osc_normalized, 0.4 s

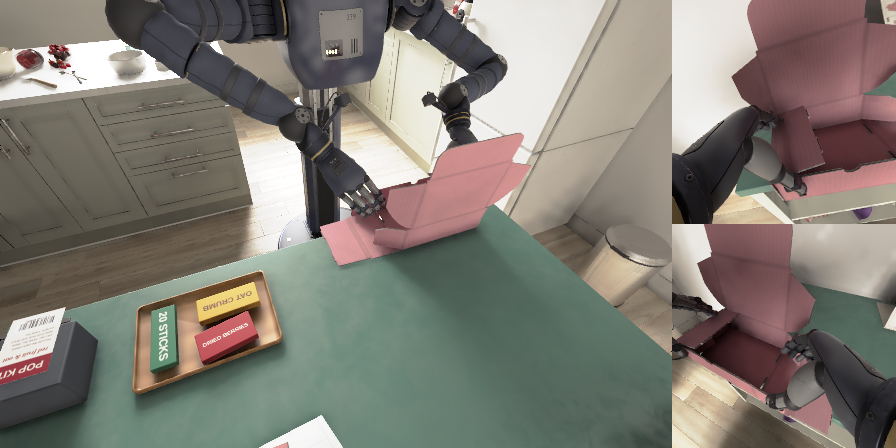R 506 -90 964, -8 55 -83, 99 14 0, 69, tips 15 5 124, 21 89 125, 4 89 125, -12 89 122, -28 92 108. L 519 139 942, 29 -38 -88, -96 -17 -24, 96, tips 15 12 123, 21 -105 124, 4 -107 126, -12 -107 122, -28 -104 102. Base. Camera 1011 -368 1419, -67 26 -70, 36 93 0

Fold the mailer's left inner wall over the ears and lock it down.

[0.067, 0.571, 0.017, -0.018, 0.001, -0.032, -0.45, 0.000, 0.000, 0.000, 0.000, 0.000, 0.000, 0.000, 0.000, 0.000, 0.000, 0.000, 0.000, 0.000, 0.000, 0.000, 0.000, 0.000, 0.000, 0.000, 0.000, 0.000, -0.85, 0.000, 0.000, 0.000, 0.000, 0.000, 0.000, 0.003, 0.007, -0.003, 0.000, 0.000, 0.000, 0.000, 0.000, 0.000, 0.000, 0.000, 0.000]
